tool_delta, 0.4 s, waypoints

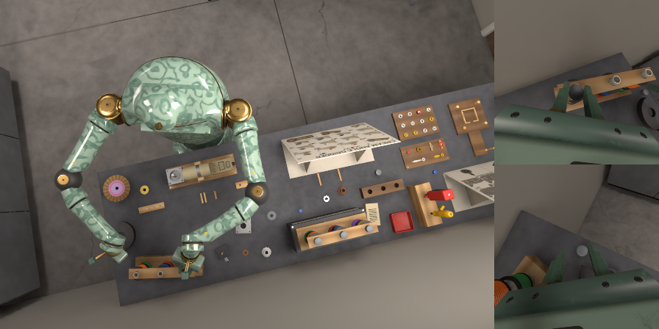R -573 1329 -247, -33 85 -42, -77 1 63, 43. L -239 1212 -283, -26 72 -64, -93 0 38, 26. Base. Camera 1405, 1 99 12, 100 -1 0

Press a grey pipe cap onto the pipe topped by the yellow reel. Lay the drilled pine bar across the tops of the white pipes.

R500500500 L503500513500502500475 B500500500
